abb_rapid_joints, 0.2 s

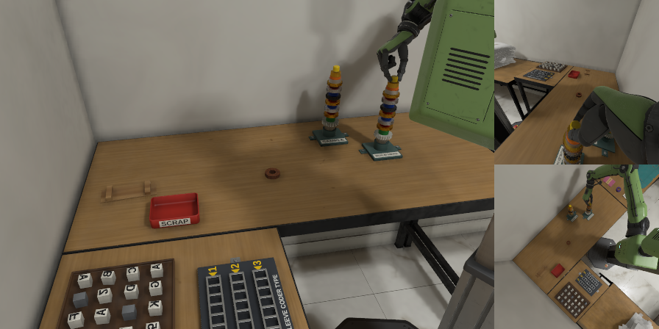R joints -52 122 81 65 90, 395 -377 261, -40 25 -88, 53 85 0, 5, tips 15 33 124, 15 61 125, 6 45 62, -10 43 56. Torso joints 749. Base. Camera -159 684 704, 63 -53 -56, -66 -75 -2
MoveAbsJ [-51.7,121.8,81.2,65.4,89.6], vmax, fine, tool0;
g_MoveTo 5.2;
Set_thumb [15.2,33.1,124.4];
Set_index [15.4,61.3,124.9];
Set_middle [6.4,45.4,62.4];
Set_ring [-9.9,43.2,55.8];
Set_torso [748.7];
Set_base [0.0,0.0,0.0];

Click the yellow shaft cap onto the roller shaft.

MoveAbsJ [-51.6,121.9,81.2,65.5,89.8], vmax, fine, tool0;
g_MoveTo 0.0;
Set_thumb [15.7,37.0,123.5];
Set_index [15.9,57.8,123.9];
Set_middle [6.3,45.6,62.6];
Set_ring [-9.9,43.3,55.7];
Set_base [-0.2,0.0,0.0];
